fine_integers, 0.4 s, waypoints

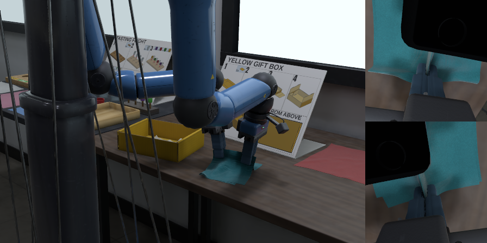R 403 -145 47, -3 16 -99, 98 19 0, 6. L 385 -58 47, 4 -16 -99, -98 -18 -1, 3. Base. Camera -687 -894 553, 70 65 -29, 68 -73 1
40252,-14475,4677,-19248,-23249,-1570,590,38494,-5816,4696,23266,-19457,2014,320,0,0,0

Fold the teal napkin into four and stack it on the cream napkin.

40293,-14531,6918,-19246,-23179,-1577,597,38503,-5813,6867,23274,-19463,1973,512,-2,-1,0
